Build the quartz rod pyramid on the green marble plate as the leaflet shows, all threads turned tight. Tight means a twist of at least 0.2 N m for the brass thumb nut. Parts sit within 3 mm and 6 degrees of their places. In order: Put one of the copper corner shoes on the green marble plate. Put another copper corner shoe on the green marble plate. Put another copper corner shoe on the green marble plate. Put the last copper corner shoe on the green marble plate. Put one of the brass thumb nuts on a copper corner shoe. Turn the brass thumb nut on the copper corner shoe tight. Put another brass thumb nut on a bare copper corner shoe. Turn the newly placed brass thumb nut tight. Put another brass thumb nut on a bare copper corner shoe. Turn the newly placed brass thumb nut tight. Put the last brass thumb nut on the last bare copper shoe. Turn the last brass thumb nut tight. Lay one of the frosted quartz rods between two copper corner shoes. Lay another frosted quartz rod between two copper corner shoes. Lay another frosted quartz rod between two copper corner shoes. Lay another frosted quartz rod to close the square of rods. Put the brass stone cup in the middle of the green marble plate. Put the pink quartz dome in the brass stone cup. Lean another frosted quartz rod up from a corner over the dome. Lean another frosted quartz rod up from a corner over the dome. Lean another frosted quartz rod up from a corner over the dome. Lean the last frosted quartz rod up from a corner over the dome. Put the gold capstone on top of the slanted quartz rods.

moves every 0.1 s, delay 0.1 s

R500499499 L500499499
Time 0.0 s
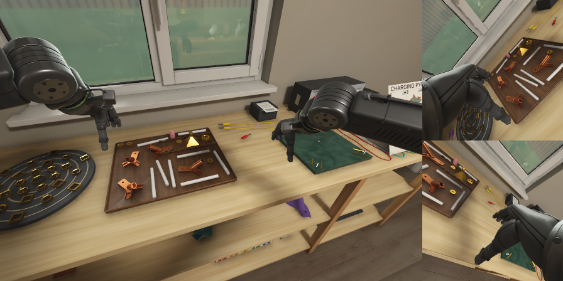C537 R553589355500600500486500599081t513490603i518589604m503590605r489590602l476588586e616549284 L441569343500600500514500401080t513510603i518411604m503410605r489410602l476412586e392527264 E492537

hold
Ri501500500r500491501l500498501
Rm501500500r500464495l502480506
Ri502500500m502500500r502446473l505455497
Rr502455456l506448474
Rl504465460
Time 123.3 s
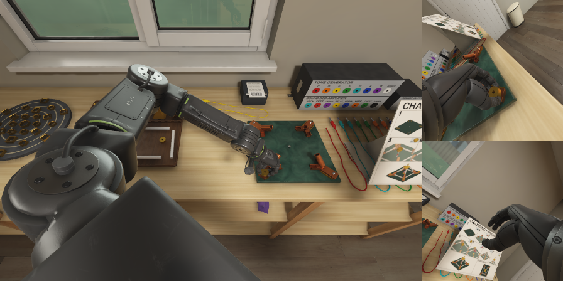C553 R631569272516577562520436574028t513519605i520559605m505560605r492534555l482533550e607556154 L549651327498600499400498504017t511476604i520447605m504446605r492465547l482465543e461575342 E540552

L500499503501546499500
L500499501500549499500
L500499500499553499500t501479492m500509496
L499499499498552499500t498481493i497512496m500508497
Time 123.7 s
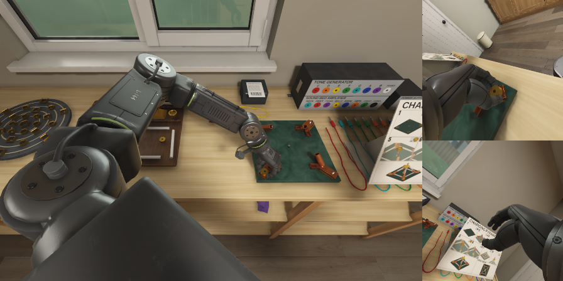C553 R631569272516576562520436574028t513519605i520559605m505560605r492534555l482533550e607556154 L549651328498600502414497551016t515475604i521446605m505447605r492464547l482465543e466570344 E540552

L499499499498539499500t498482494i497511496m500507497
L499499498498524499500t497484494i497512496
hold
L499499499
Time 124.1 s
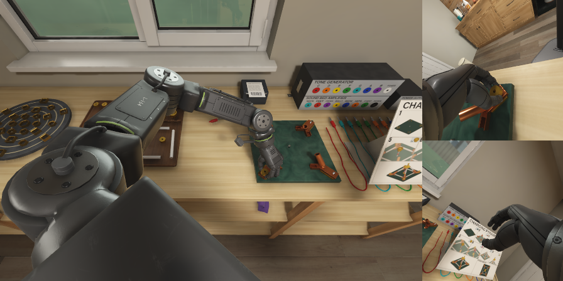C553 R631569272516577562520436574028t513519605i520559605m505560605r492534555l482533550e607555154 L550651327500600500441500580017t515476604i521445605m505446605r492464547l482465543e471576342 E540552

Lt498482494
Lt499480493i497513496m500509497
Lt499479492
Lt499484495i498510497m500507497
Lt500494499i499503499m500502499
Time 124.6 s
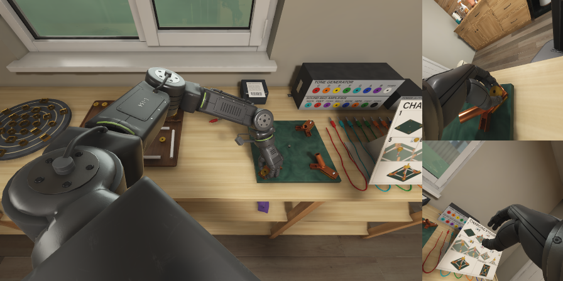C553 R631569272516577562520436574028t513519605i520559605m505560605r492534555l482533550e607555154 L550651327500600500442500582017t514476604i521446606m506446605r492464547l482465543e472576342 E540552

L499499500500501500500t500501500i500499500m500499500
Lt500501500i500499500m500499500
L499499499500498500500t500502500i500498500m500498500
L499500499500482500500t500502500i500498500m500497500
L499500500501465500500t499505500i500494500m500494500r500501501l500501501e481488504
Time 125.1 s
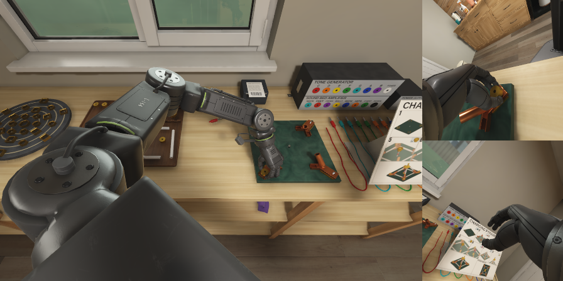C553 R631569272516577562520436574028t513519605i520559605m505560605r492534555l482533550e607555154 L550651327499600500443500582021t514478604i521443606m505445605r492464547l482465543e472576342 E540552

L498500500501454500500t499505500i499495500m500494500r500502503
L498499499500450499500t499501500i499499500m500499500r500501505l500502504e488469507
L498498498499452499500t499494500i499507500m500505500r500501508l501502507e492475505
L499498496498454499500t499494500i499507500m500505500e485496501
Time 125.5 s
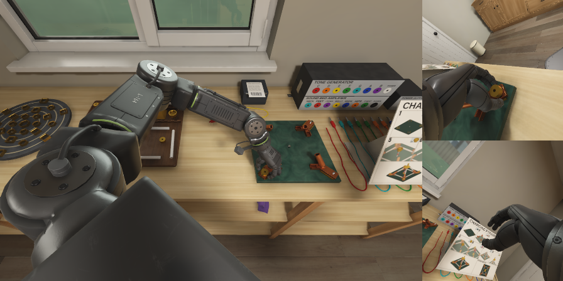C553 R631569272516577562520436574028t513519605i520559605m505560605r492534555l482533550e607556154 L550651328498600502412498547030t513482604i520439606m506439605r492466551l482466545e467569344 E540552

L499498497498457498500t500495500i500507499m500501499e478522495
L499498499499467498500t500499500i500503500m499503499
L499498502t502487497i499507498m499509497r500500499l500499499
Lt503474490i498512496m499517494r500500497l500500498
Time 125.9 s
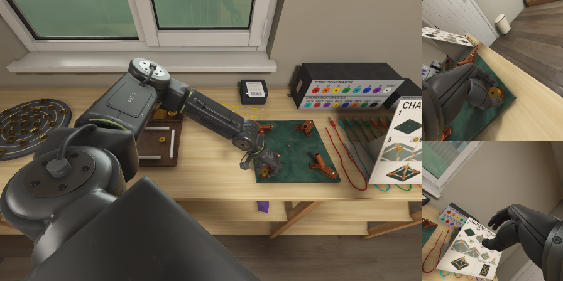C553 R631569272516577562520436574028t513519605i520559605m505560605r492534555l482533550e606556154 L549651326499600499401499510024t512479605i520446605m506437606r492466556l482468550e461573343 E540552

Lt505465483i497517493m498523491
Lt504468484i497518492m499515493l501500498
L500499502500500500500t503468485i497518492m499515494r500500498l501500498
L500499501500511500500t501470486i498518493m500514495r500500498
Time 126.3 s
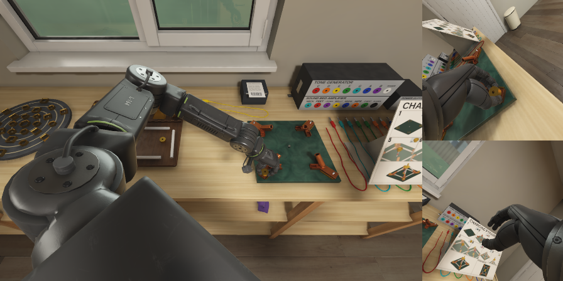C553 R631569272516577562520436574028t513519605i520559605m505560605r492534555l482533550e607556154 L549651327500600499400500502016t514475604i519447605m505445604r492466553l483467548e460575342 E540552

L500499501500524500500t501471487i498517493m500512495r500500498l500500498
L500499502501534500500t500474489i498515495m500511496r500500498l500500498
L500499503501537500500t499477491i497511496m500509496r500500498
L501498502501529499500t498480493i498509497m500508497r500500498l500500498
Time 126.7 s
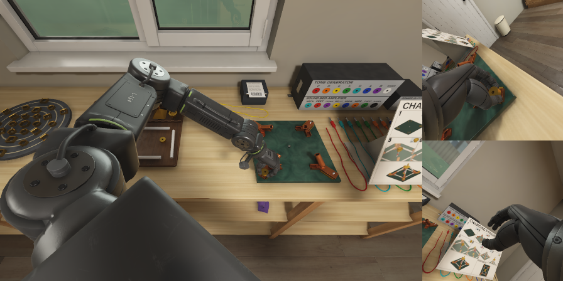C553 R631569272516577562520436574028t513519605i520559605m505560605r492534555l482533550e607556154 L549651327499600499402499521016t514475604i521449605m505445605r492466551l483467546e463571343 E540552

L501498502500518499500t498482494i498509497m500507498r500500498l500499498
Lt497483494
Lt497484494i498509497m500506498r499499499
Lt496484495l500499499
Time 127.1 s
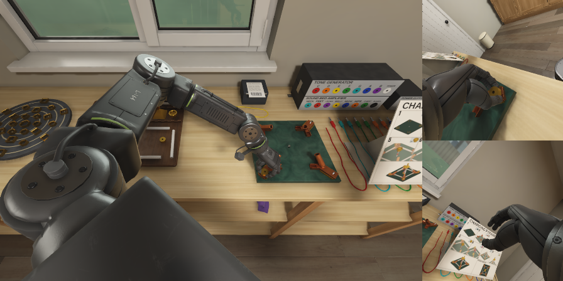C553 R631569272516576562520436574028t513519605i520559605m505560605r492534555l482533550e607556154 L549651327499600500410499544017t514476604i521448605m505444605r492467549l482466544e466570344 E540552

hold
Lt497482494i498510497r500499499
Lt497481493m500507497l500499500
L500499502500502500500r500499499
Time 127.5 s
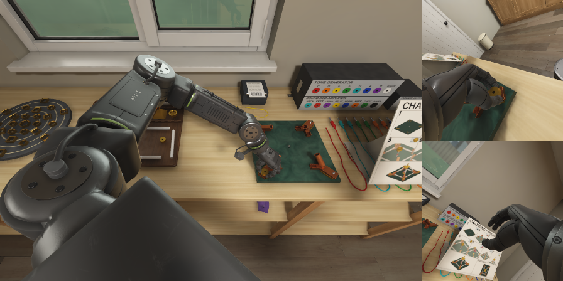C553 R631569272516576562520436574028t513519605i520559605m505560605r492534555l482533550e607556154 L549651327499600500410500545017t514476604i521448605m505445605r492465548l482465543e466570344 E540552

L500499502500513500500t496482494r500499499
L500499501500526500500
L500499501500537500500
L500499501500541499500
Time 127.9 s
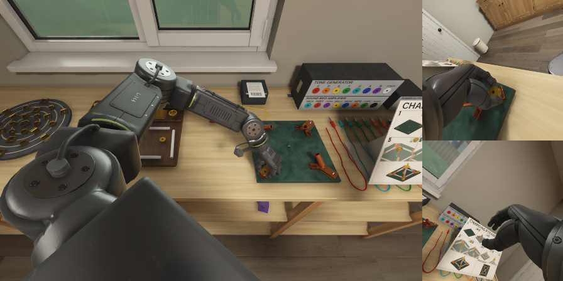C553 R631569272516576562520436574028t513519605i520559605m505560605r492534555l482533550e607556154 L549651327499600500418499557017t514476604i521448605m505444605r492464547l482465543e466572343 E540552

L500499501499533499500
L501499501499521499500t497486495i498508497m500506498
L501498501t499495498i499503499m500502499
Lt500501500i500499500m500499500
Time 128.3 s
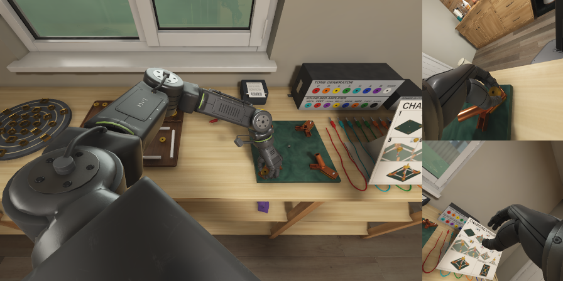C553 R631569272516577562520436574028t513519605i520559605m505560605r492534555l482533550e607556154 L549651327499600500441500581017t513476604i521448605m505444605r492464547l482465543e471577342 E540552

Lt500501500i500499500m500499500
Lt500502500i500498500m500498500
L500498500t500502500i500498500m500498500
Lt500505500i500495500m500495500r500500501l500500501
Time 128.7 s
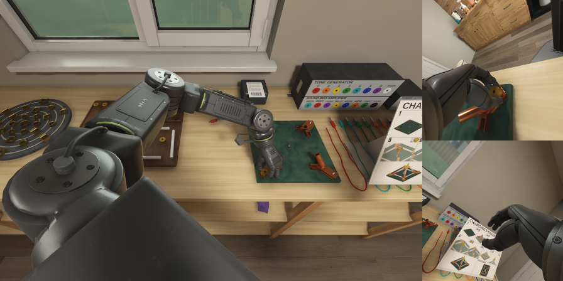C553 R631569272516577562520436574028t513519605i520559605m505560605r492534555l482533550e607556154 L549651327499600500442500582022t513478604i521445606m506442605r492464547l482465543e471577341 E540552

Lt499505500i499492499r500500503l500502502
Lm500498500r500501503l501503503
Li499496500r500502505l500501503
Li499500500r500500503l500500502
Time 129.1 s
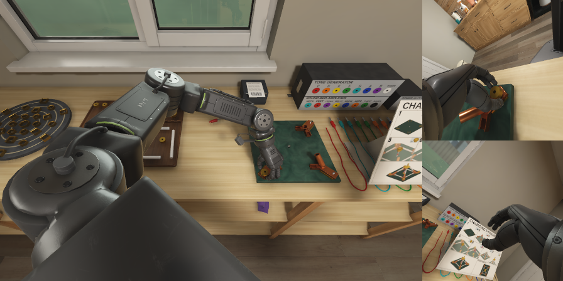C553 R631569272516577562520436574028t513519605i520559605m505560605r492534555l482533550e607555154 L549651327499600500442500582032t513483604i521437605m506438605r492465550l482467545e471577341 E540552

L499500499500498500500r500500503l500500502
L499500499500484499500r500499503e492492503
L499500500501467499500r500500502
L499500500501455499500r500500502l500500501
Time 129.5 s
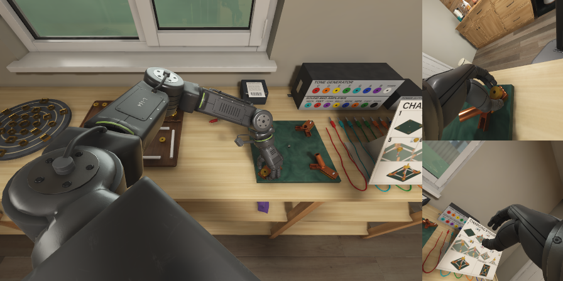C553 R631569272516577562520436574028t513519605i520559605m505560605r492534555l482533550e606555154 L549651327499600500436500577032t513483604i520438605m506438605r492465554l482467547e471576342 E540552

L499499500501451499500l500500501
L498499498499452499500t500495500i500504500m500505500r500501501l500500502e488482504
L499498497498454499500t500490500i500510500m500510500e483500500
L500498496498455498500t500493499i500503500m500503499
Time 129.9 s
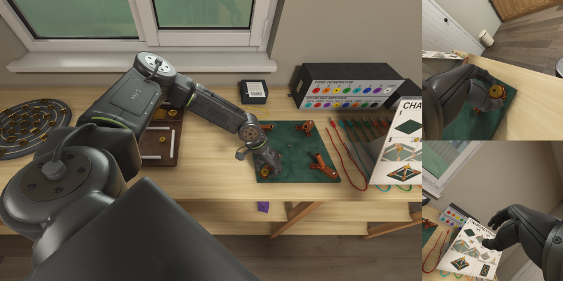C553 R631568272516577562520436574028t513519605i520559605m505560605r492534555l482533550e607555154 L549651328498600502407498536028t513481604i520440605m506440605r492466555l482467549e466569344 E540552

L500498498499465498500t500501500m499500500
L500498501t501497499i500502499m500503499
Lt502483495i499510498m499511497r500500498l501500499
Lt503470489i498516496m500516494l501500498
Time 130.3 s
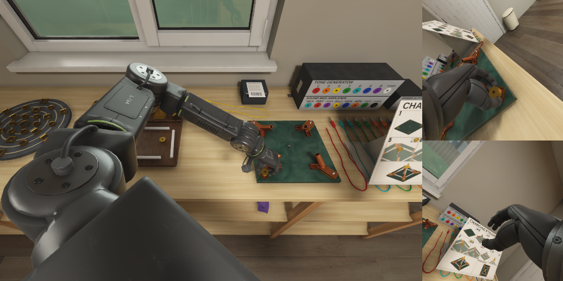C553 R631569272516577562520436574028t513519605i520559605m505560605r492534555l482533550e607555154 L549651327500600500400500503021t513478604i520444605m505443605r492466555l482467550e461574342 E540552

L500499500t502476491i498512496m500512495r500500497
L500499500501501500500t503476491i498512496l501500498
L499500499500511500500m499510496r500500498l500500498
L499500499500524500500t503477491r500500498
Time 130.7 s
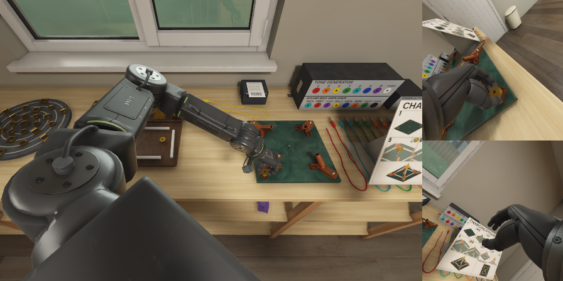C553 R631569272516577562520436574028t513519605i520559605m505560605r492534555l482533550e607556154 L549651327500600500400500502017t513476604i519446605m506446605r492466552l483467547e460575342 E540552

L499500500500534500500t502478492i499511497r500500498l500500498
L499499501500537500500r500500498
L500499501500529499500t503476490i499512496m500511495r500500498l500499498
L500499500500518499500t503474489i498514495m500512495r500500498
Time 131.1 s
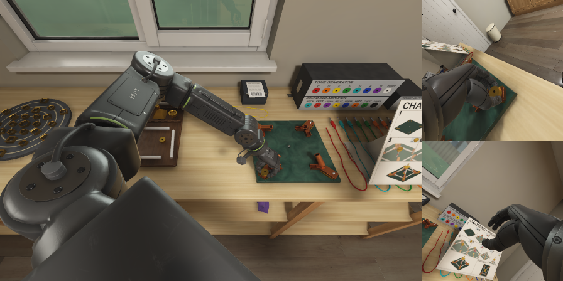C553 R631569272516577562520436574028t513519605i520559605m505560605r492534555l482533550e607555154 L549651327499600500406499534017t513475604i520445605m505446605r492467550l482467545e465568344 E540552

Lt502474489r500499498
Lt501475490i497513496l500499499
Lm500511496
Lt500476491i498512496m500510496r499499499l500499499
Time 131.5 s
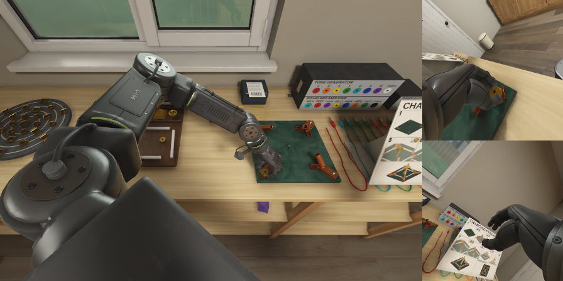C553 R631569272516577562520436574028t513519605i520559605m505560605r492534555l482533550e607555154 L549651327500600500410500544017t514476604i520445605m504447605r492465548l482465543e466569343 E540552

Lt500477491
Lt499478492i499512496m500509496
L500499499500502500500t499480493i498510497m500508497r500499499
L499500500500512500500
L499500500500526500500t499481493
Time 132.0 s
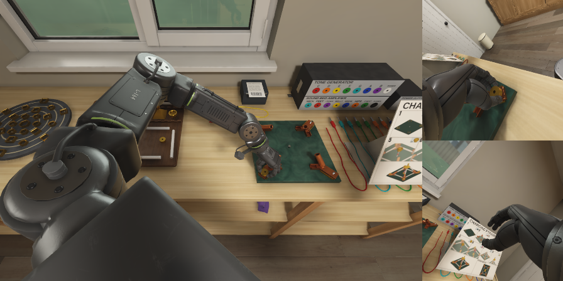C553 R631569272516577562520436574028t513519605i520559605m505560605r492534555l482533550e607556154 L549651327499600500412500547017t514476604i520446605m504446605r491464547l482465543e466570343 E540552

L499500500500537499500r500499500
L499500500500541499500
L499500500499533499500t499479492i498511496
Lt499483494i499509497m501507497
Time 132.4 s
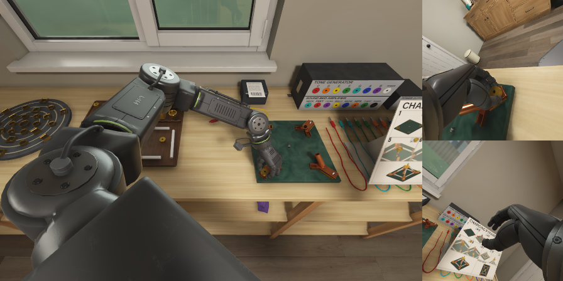C553 R631569272516577562520436574028t513519605i520559605m505560605r492534555l482533550e607556154 L549651327500600500432499573017t514475604i520445605m504446605r492464547l482465543e468574342 E540552

L499499500t499493498i499504499m500503499
Lt500501500i500499500m500499500
Lt500501500i500499500
Lt500502500i500498500m500498500
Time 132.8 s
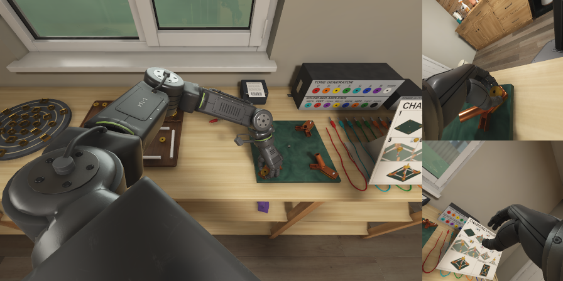C553 R631569272516577562520436574028t513519605i520559605m505560605r492534555l482533550e607555154 L549651327500600500442500581020t514477604i520443605m504445605r492464547l482465543e471576342 E540552

Lt500502500i500498500m500498500
Lt500505500i500495500m500495500r500501501l500500501
L499499499t499505500i500495500m500494500r500502503l501502502
Li500497500m501495500r500503504l500502505
Lr500501505l500501503
Ll500500502
